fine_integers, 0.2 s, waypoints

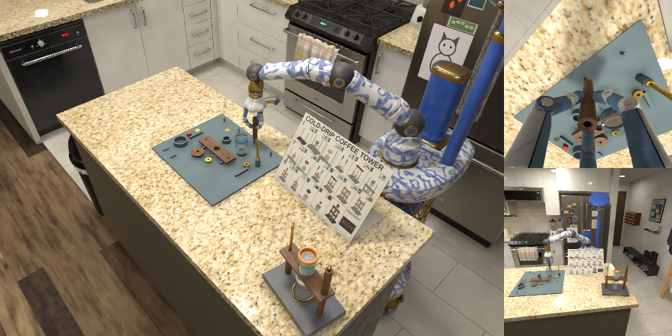R 417 -495 122, 1 0 -100, 92 39 1, 15, tips 0 -15 147, 13 8 146, -14 9 146. Base. Camera 1332 554 1163, -48 -56 -68, -76 65 0
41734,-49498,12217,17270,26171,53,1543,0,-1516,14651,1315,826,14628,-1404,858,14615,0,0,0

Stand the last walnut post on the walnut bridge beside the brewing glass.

42593,-45756,14690,16113,26902,58,44,0,-286,14076,-187,-86,13696,203,-61,13668,1,-7,1
